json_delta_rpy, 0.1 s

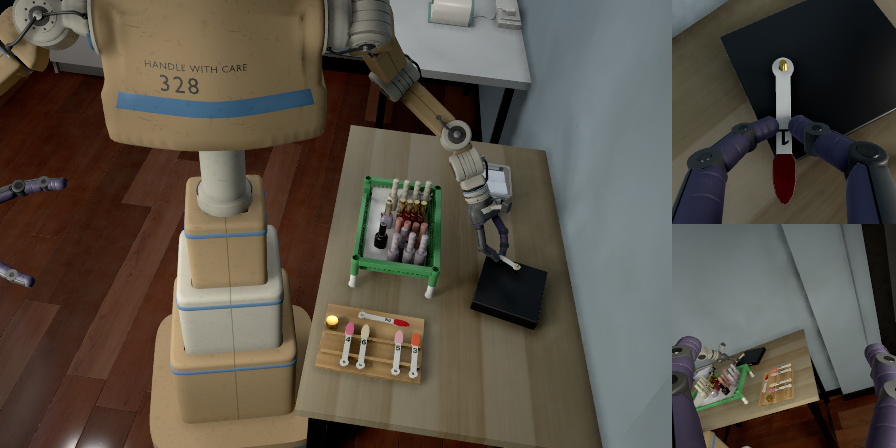R 427 -247 478, 23 97 -7, 87 -24 -43, 126, tips 0 -74 146, 0 74 147. L 131 646 52, 51 37 -78, 58 -81 0, 6, tips 0 12 145, 0 -11 146. Base. Camera 1113 33 1123, -71 15 -69, 14 99 7

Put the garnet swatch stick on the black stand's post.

{"left": {"position": {"x": 0.0, "y": 0.1, "z": -1.8}, "grip": 0.00}}
